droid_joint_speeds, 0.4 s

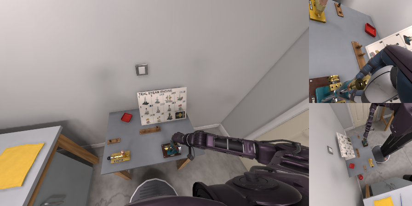R joints 20 68 -67 120 30 -31 24, 331 -180 191, -1 0 -100, 72 69 0, 9, tips 12 25 104, 13 55 105, 6 37 54, -8 35 49, -19 34 44. Torso joints 871. Base. Camera 126 -16 830, 66 -11 -75, -17 -99 0

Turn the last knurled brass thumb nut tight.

[0.95, -0.08, -0.83, -0.42, 2.31, -0.03, -2.97, 0.86, 0.000, -0.003, 0.000, 0.000, 0.000, 0.000, 0.000, -0.002, 0.009, 0.000, -0.001, 0.009, 0.001, 0.000, 0.004, 0.000, 0.000, 0.000, 0.000]
